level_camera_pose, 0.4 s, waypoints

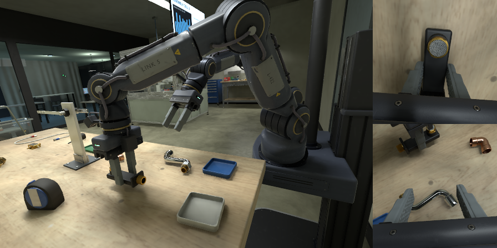R -58 141 532, -52 76 -38, -59 0 81, 65. L -176 231 398, 0 100 0, 49 0 87, 34. Camera 267, -2 26 97, 100 8 0
R486535383448576462441500581065 L456558350500600500549500587034

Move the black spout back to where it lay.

L456563349499600500550501587020
